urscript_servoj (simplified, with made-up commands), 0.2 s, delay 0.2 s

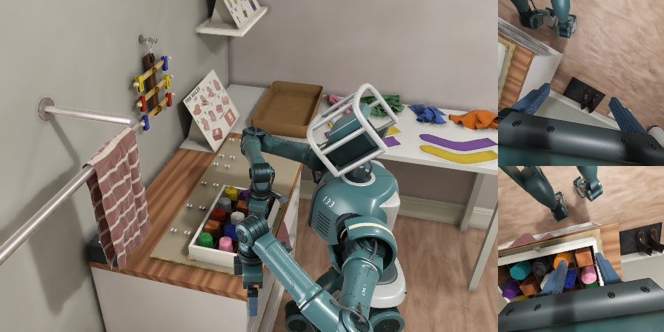R joints 93 27 -78 123 -80 99 -66, 317 -58 190, 0 0 -100, 29 96 0, 53. L joints 113 72 -82 115 -69 113 -132, 351 328 290, -1 -1 -100, 0 100 -1, 110. Torso joints 371. Base. Camera 379 1164 1210, -2 -84 -54, -100 2 0
right: servoj([1.6297, 0.4797, -1.3694, 2.1552, -1.4029, 1.7291, -1.1523])
right: rq_move(132)
left: servoj([1.9700, 1.2546, -1.4348, 2.0017, -1.2081, 1.9796, -2.3075])
left: rq_move(0)
set_torso([0.371])
set_base([0.000, 0.000, 0.0000])

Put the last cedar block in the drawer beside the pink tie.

right: servoj([1.6816, 0.3665, -1.3309, 2.2921, -1.3057, 1.7053, -0.8896])
left: servoj([1.9732, 1.2514, -1.4330, 1.9980, -1.2054, 1.9834, -2.3063])
set_torso([0.369])
